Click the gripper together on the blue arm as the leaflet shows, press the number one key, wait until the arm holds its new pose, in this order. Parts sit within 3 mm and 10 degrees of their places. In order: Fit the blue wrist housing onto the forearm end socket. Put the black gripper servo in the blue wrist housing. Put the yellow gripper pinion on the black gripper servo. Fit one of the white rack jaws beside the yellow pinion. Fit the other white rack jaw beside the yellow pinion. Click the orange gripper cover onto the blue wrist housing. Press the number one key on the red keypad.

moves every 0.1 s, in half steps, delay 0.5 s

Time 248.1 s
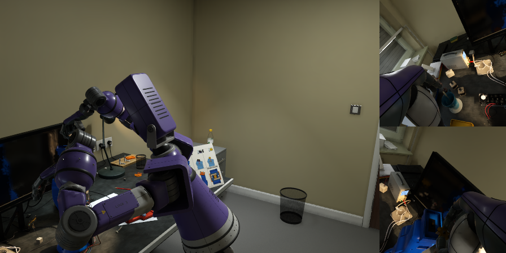C514 R374600582498600497401498511009t518530607i519562608m507544566r490542559e428587641 L391623497500600500600500502096t515512623i521394624m504394625r487393622e430617436

hold
hold
hold
R501504502498500501500
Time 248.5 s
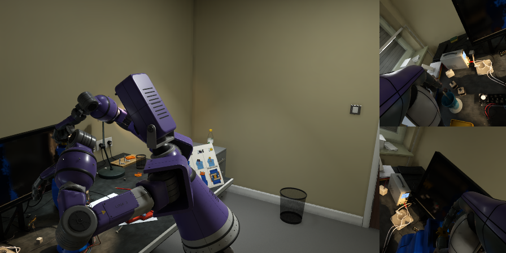C514 R368605579497600496401498510009t518530607i518562608m507544566r490542559e426589639 L391623497500600500600500502096t515512623i521394624m504394625r487393622e430617437

R501506502499500503500
R501508502499500503500
R500508500499500503500
R500506500
R500504500
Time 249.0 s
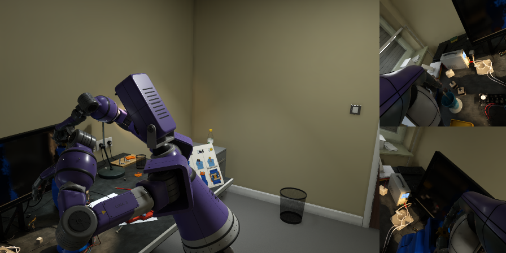C514 R368605579497600496401498510009t518530607i518562608m507544566r490542559e426589640 L391623497500600500600500502096t515512623i521394624m504394625r487393622e430617436

R500504500
R500504500
R500504500
R500504500
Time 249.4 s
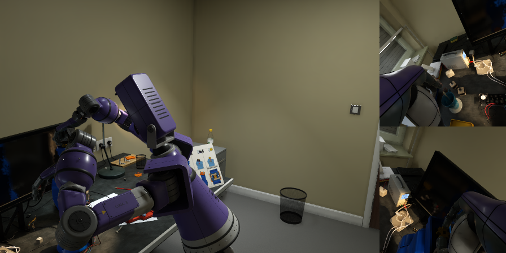C514 R368607580495600495401496511009t518530607i518562608m507544566r490542559e427590641 L391623497500600500600500502096t515512623i521394624m504394625r487393622e430617436

hold
hold
Rt500501500i501498499
Rt500499500i500499500
